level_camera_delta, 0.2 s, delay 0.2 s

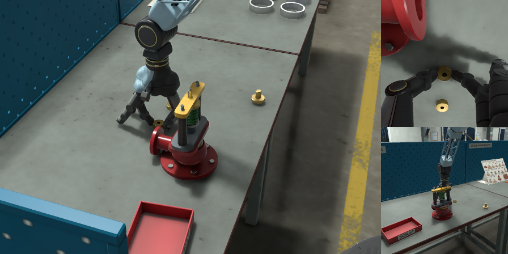R -78 857 1149, -1 100 0, -94 -1 34, 26, tips 0 -26 176, 30 102 174, 0 24 178, -30 95 176. Camera 881, 1 61 79, 100 -1 0

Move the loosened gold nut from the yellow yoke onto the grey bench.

R500500500500500500499t500499500i500501500m500500500r500500500
